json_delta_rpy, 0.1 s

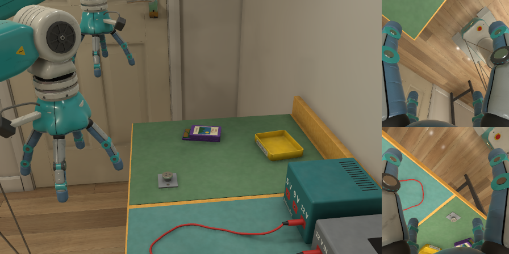R 479 -322 987, 0 0 -100, 0 100 0, 126, tips 0 -73 123, 72 0 123, 0 72 123, -72 0 123. L 481 78 1026, 0 0 -100, 0 -100 0, 126, tips 0 73 123, 73 0 123, 0 -73 123, -73 0 123. Base. Camera 631 -850 1329, 6 88 -47, 100 -8 -1

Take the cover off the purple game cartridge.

{"left": {"position": {"x": 1.0, "y": 0.8, "z": -0.2}}, "base": {"forward": 23.2, "left": -1.6, "turn_left": 2.6}}
